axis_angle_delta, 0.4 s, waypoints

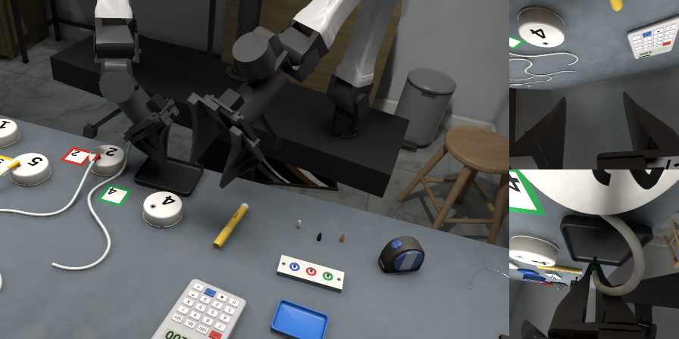R 333 -8 47, -8 69 -72, -99 -15 -4, 8. L 420 146 150, 76 -31 -57, 38 93 0, 75. Camera 986 409 669, -74 -24 -63, -40 91 12

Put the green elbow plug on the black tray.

right position: -1.0 1.1 -1.9; rotation: -0.75 0.53 -0.40 2.6; gripper: 0.0
left rotation: -0.02 -0.33 0.94 0.2
